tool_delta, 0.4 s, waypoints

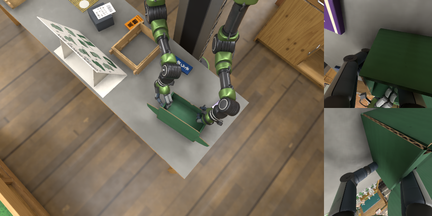R 64 1139 347, 12 75 -65, 71 -52 -47, 5, tips 0 -8 140, 12 12 144, -12 16 146. L 260 1148 310, -21 91 36, -57 19 -80, 0, tips 0 5 143, 12 -8 145, -12 -10 144. Base. Camera 1167, 5 96 28, 100 -5 0

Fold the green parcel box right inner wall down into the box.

R502497504515500492495t500516492i500483492m500473486 L502500507501500500500t500475483i500524488m500520491 B500500500
